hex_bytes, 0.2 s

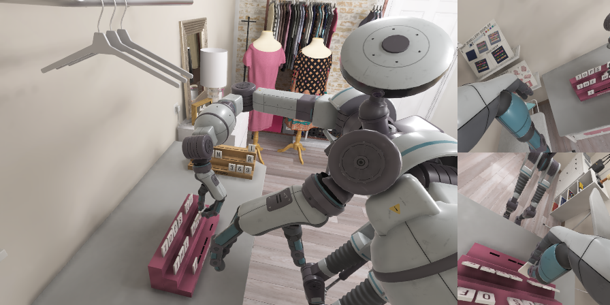R -61 681 747, -38 93 0, 85 34 -41, 1, tips 22 47 153, 30 68 155, 6 69 155. L 75 399 318, 1 100 0, 100 -1 -2, 119, tips 21 14 152, 30 -130 154, 6 -130 154. Base. Camera 894, 2 50 87, 100 -5 0

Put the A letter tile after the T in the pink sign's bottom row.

6779A1976808781713FFF800800800800800800800800800800800800800800800000800800800800800800800800800800800800
